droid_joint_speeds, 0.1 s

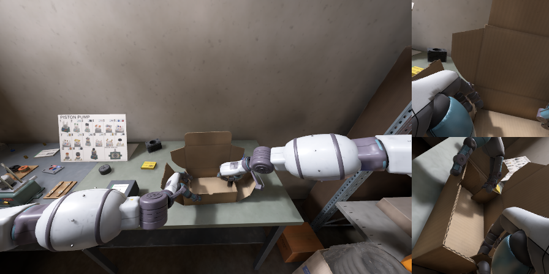R joints 120 49 -122 109 66 -20 -6, 705 -116 39, 33 -4 -94, 25 97 5, 0, tips 21 44 134, 28 67 137, 9 56 76. L joints 84 54 -91 130 2 -65 136, 635 65 68, 35 -58 -73, -89 -44 -7, 97, tips 25 7 152, 32 -107 156, 4 -113 154. Torso joints 463. Base. Head 0 33. Camera 213 0 622, 84 0 -54, 0 -100 0

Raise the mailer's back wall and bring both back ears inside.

[-0.06, 0.04, 0.06, -0.15, 1.59, -0.06, -2.03, 0.95, 0.009, -0.034, 0.000, -0.010, 0.063, -0.009, 0.000, 0.000, 0.050, -0.03, -0.01, -0.01, -0.04, -0.02, 0.02, 0.01, 0.36, 0.000, 0.000, 0.000, -0.004, -0.009, 0.000, -0.008, -0.009, 0.000, 0.012, 0.000, 0.000, 0.00, 0.00, 0.00]
